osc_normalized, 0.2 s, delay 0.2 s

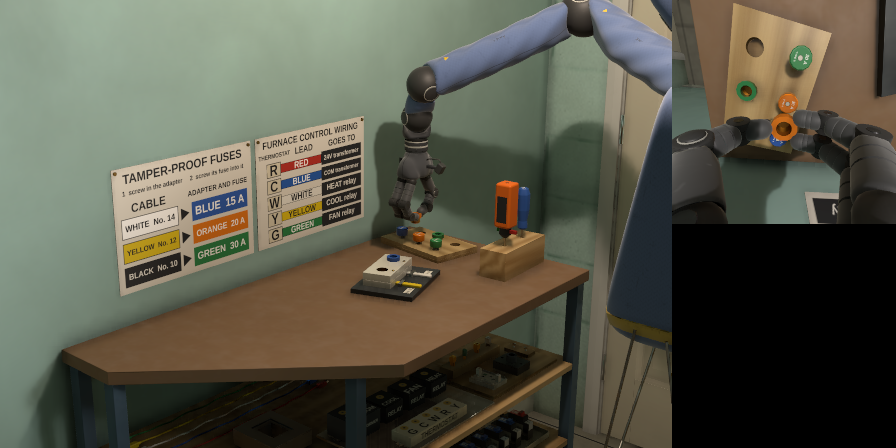R 862 -129 84, 1 0 -100, -2 100 0, 22, tips 0 -25 158, 15 19 160, -15 19 160. Camera -669 1781 808, 66 -69 -29, -73 -69 -1

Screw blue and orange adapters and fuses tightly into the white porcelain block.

[-0.087, 0.168, 0.008, -0.003, -0.003, 0.636, 0.91, 0.000, 0.000, 0.000, 0.000, 0.000, 0.000, 0.000, 0.000, 0.000]
